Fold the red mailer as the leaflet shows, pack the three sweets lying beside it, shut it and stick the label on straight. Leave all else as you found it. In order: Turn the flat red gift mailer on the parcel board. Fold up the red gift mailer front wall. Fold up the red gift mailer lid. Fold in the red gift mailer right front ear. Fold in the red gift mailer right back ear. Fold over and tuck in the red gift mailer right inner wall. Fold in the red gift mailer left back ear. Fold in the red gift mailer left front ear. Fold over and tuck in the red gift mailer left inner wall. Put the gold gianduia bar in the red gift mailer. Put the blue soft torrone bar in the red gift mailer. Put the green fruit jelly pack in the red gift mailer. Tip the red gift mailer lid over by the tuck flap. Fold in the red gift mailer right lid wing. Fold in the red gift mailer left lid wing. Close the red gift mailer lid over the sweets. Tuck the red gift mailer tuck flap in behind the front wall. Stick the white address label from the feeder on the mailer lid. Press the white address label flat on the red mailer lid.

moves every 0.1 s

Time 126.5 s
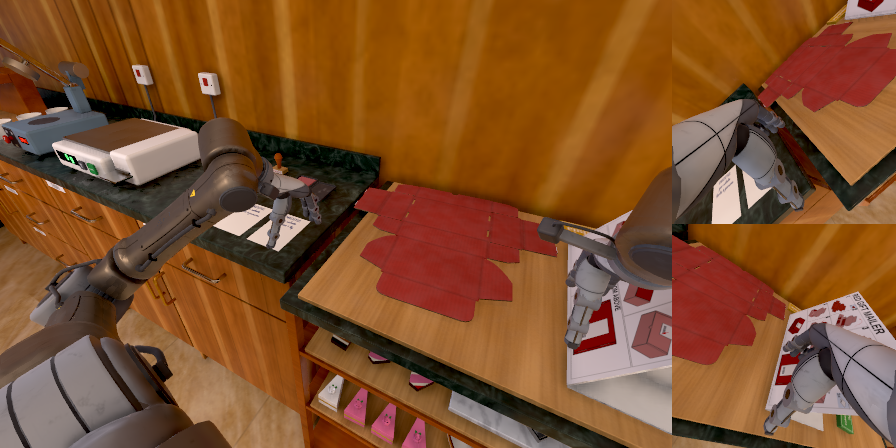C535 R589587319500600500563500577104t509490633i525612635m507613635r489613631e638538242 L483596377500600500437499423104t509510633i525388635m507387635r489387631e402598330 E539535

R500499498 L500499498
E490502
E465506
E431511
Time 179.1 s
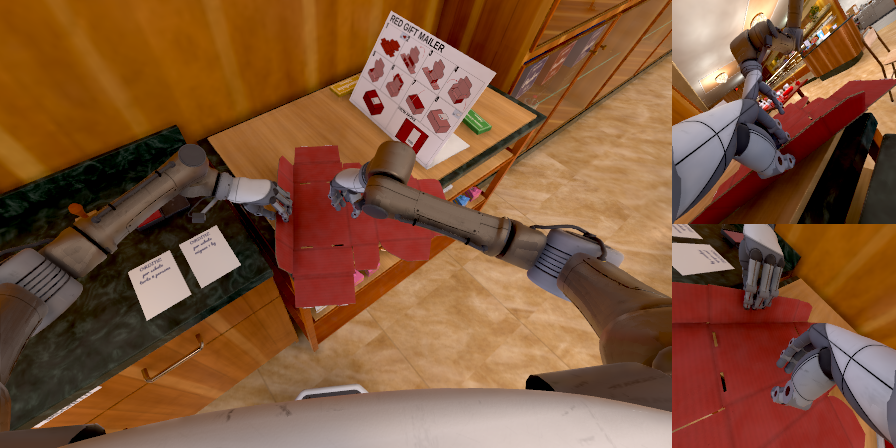C557 R511659365505600495428507569031t515527634i525574636m507574636r489574631e601612301 L469662361544590503410544503002t517461634i525441635m507443635r489443631e392605286 E494556

Lt501496500i500504500
Lt501492498i499504498m500502499r500503500
Lt503475490i497513494m499507496r500503500
Lt505461478i495521488m499511493r500503500
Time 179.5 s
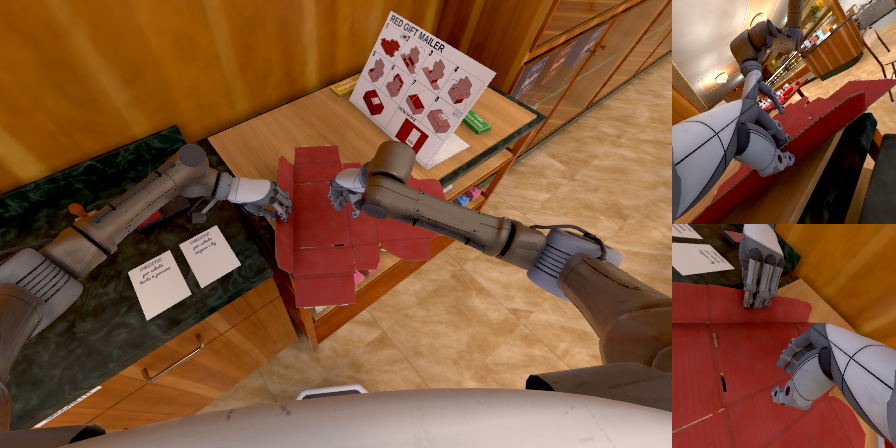C557 R511659365505600495428507569031t515527634i525574636m507574636r489574631e601612301 L469662361544590503410544503000t517458634i524444635m506445635r489446632e392605286 E494556

Lt506459476i495523487m499512492r500507496
Lt505459476i495524487m499514492r500508496
Lt505460477m498514493
Lt505460476
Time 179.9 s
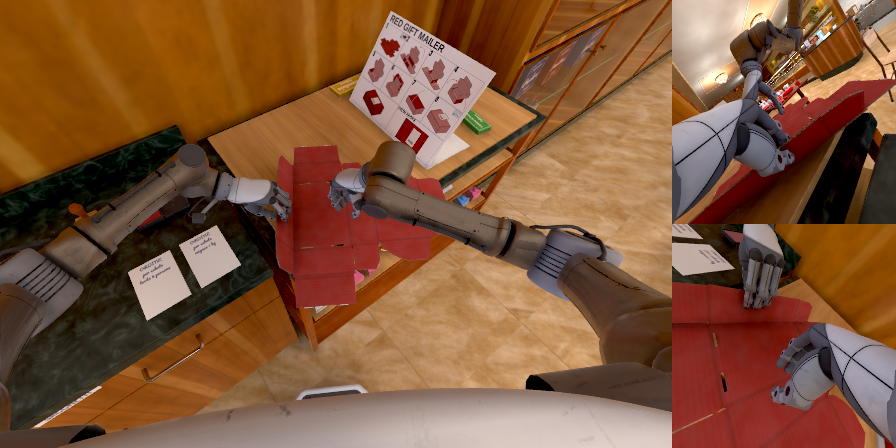C557 R511659365505600495428507569031t515527634i525574636m507574636r489574631e601612301 L469662361544590503410544503000t517457633i524444635m508445635r488447631e392605287 E494556

Lt505460477
R500500500 L500499498t505460477
L500499497t505460476
Lt505460476
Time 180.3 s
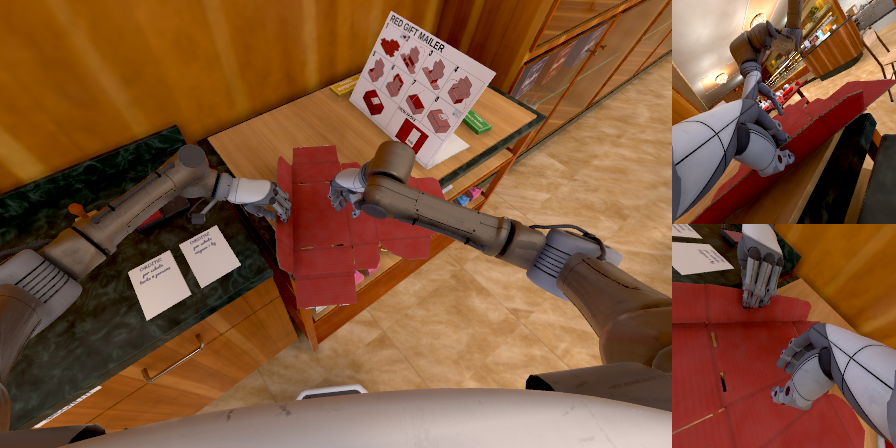C557 R511659365505600495428507569031t515527634i525574636m507574636r489574631e601612301 L469662361544590503410544503000t517457633i524444635m509446635r488448631e392605286 E494556

Lt505460476
Lt505460476
L500499500500499500500t505460477
L498499502500496500500t505460477
L497499503500494500500t505460477
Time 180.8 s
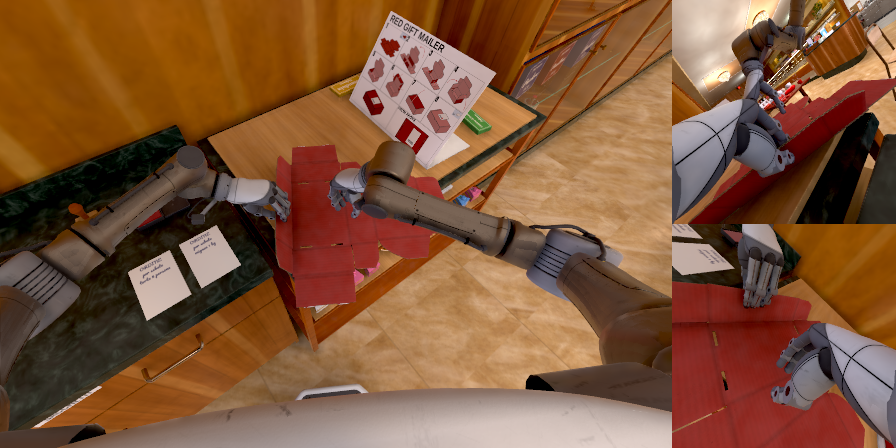C557 R511659365505600495428507569031t515527634i525574636m507574636r489574631e600612301 L468662362544590505410544500000t517458633i524444635m509446635r488447631e391605286 E494556

L498499501500495500500t505460477m496514492
Lt505460477i495523488
Lt505460477
Lt505460477
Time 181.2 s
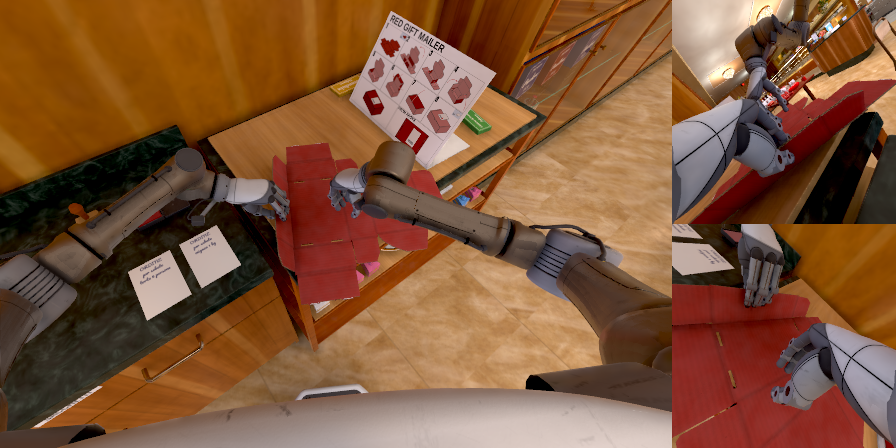C557 R511659365505600495428507569031t515527634i525574636m507574636r489574631e601612302 L468662362544590506410544497000t517458633i525444635m508446635r488447631e390605284 E494556

R503497498502500501500 Lt505460477
R518486492508502508500 Lt505460477
R535474486515504515500 Lt505460477
R545470481519505519500 Lt505460477
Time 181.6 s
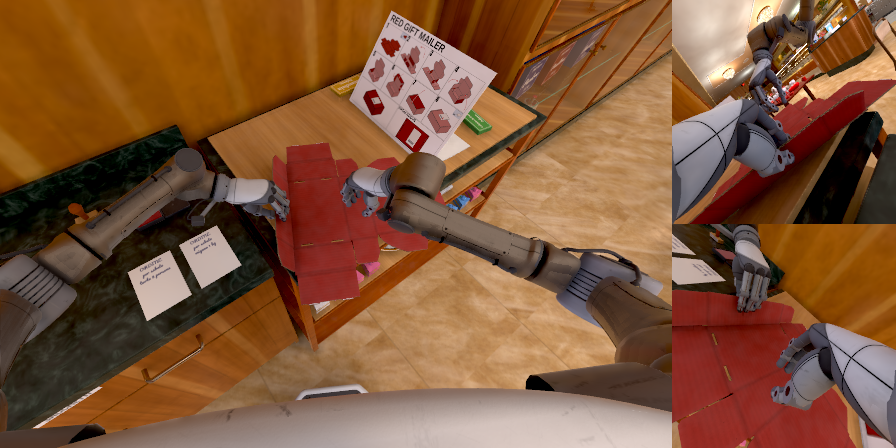C557 R520651362490599510431486571030t515527634i525574636m507574636r489574631e611614291 L468662362544589506410544497000t517458633i525444635m508446635r488447631e390605284 E494556

R547473480520505519500 Lt505460477r501508496
R548480481520505518500 Lt505460477
R548486481521505518500 Lt505460477r501507496
R550493480521505518500 Lt505460477
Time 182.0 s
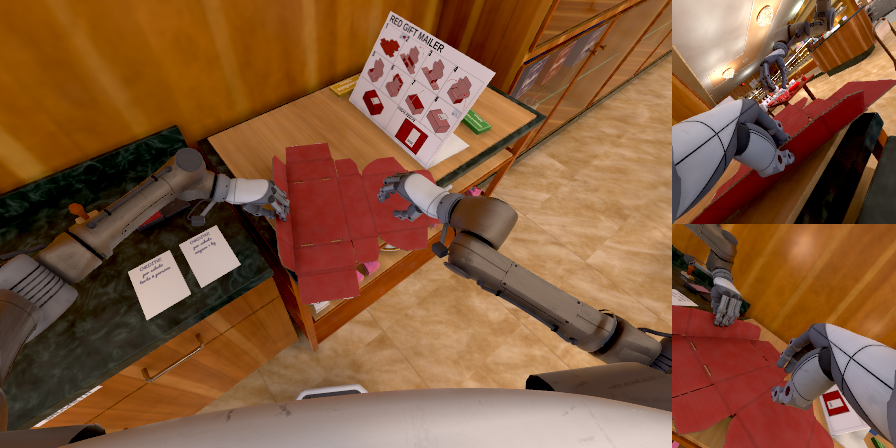C556 R537643357469588536443453567030t515527634i525574636m507574636r489574631e626618258 L468662362544590506410544497000t517458633i525444635m508446635r489448631e390605285 E494556

R552499479521505517500 Lt505460477
R553503479522505516500 Lt505460477r500506497
R552506480522506516500 Lt505460477
R548511481523506516500 Lt505460477
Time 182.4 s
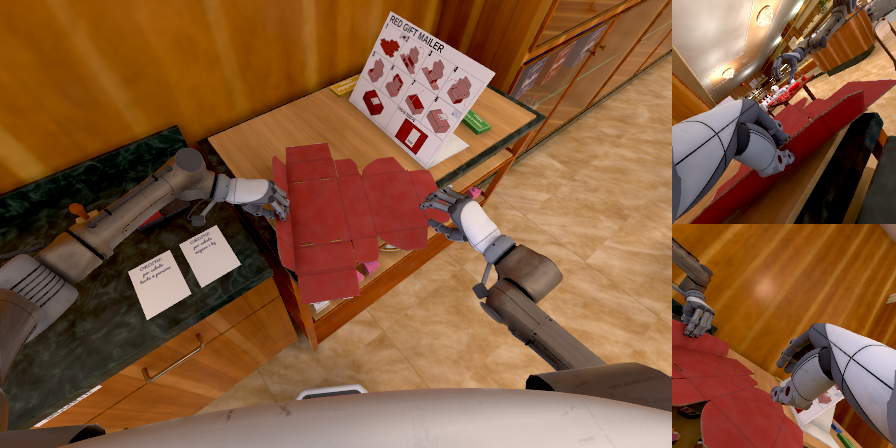C556 R561643349453559566466419548030t515527634i525574636m507574636r489574631e625621227 L468662363544590506410544497000t517458633i525444635m508446635r490447631e390605285 E494556

R542516484523505516500 Lt505460477
R533526487523505515500 Lt505460477
R524536490522506515500 Lt505460477
R515545494521506513500 Lt505460477
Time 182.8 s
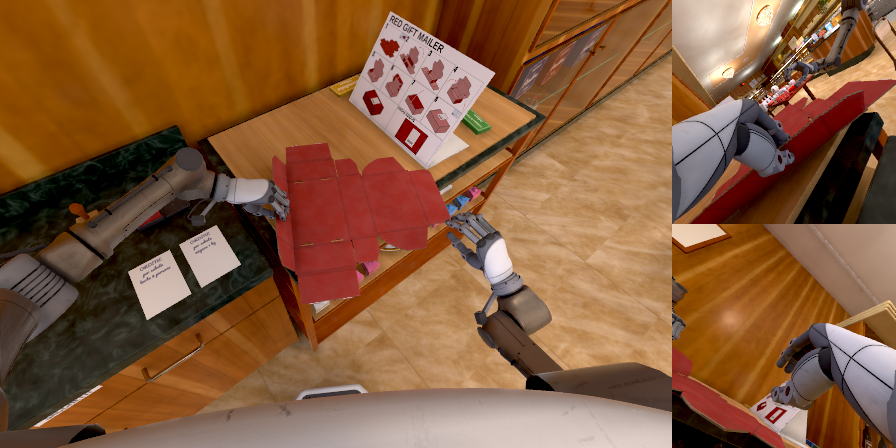C556 R573651345449527582486404523030t515527634i525574636m507574636r489574631e615627223 L468662363544590506410544497000t517458633i525444635m508446635r490447631e390605285 E494556

R507550498519505511500 Lt505460477
R500546504514503508500 Lt505460477
R495538510509502505500 Lt505460477
R489525517504501503500 Lt505460477
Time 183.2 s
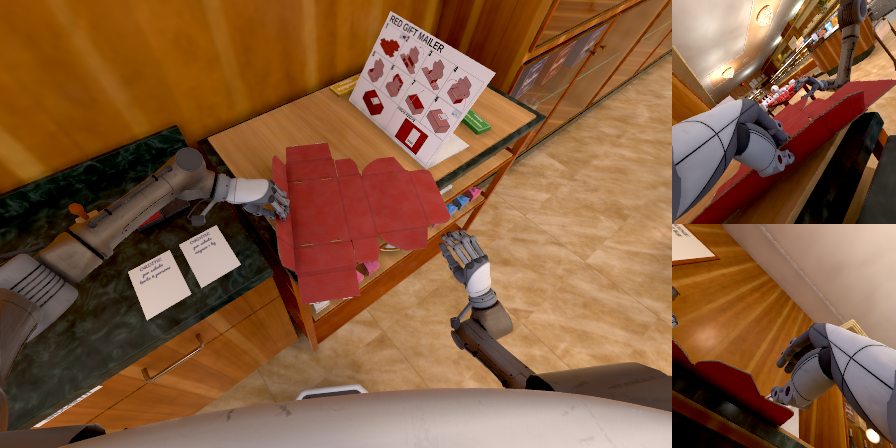C556 R574671347452500588500400500030t515527634i525574636m507574636r489574631e600637241 L468662363544590506410544497000t517458633i525444635m508446635r490447631e390605285 E494556

R486515521 Lt505460477
R491507515 Lt505460477
R497502505 L500499499t505460477
Lt506460477
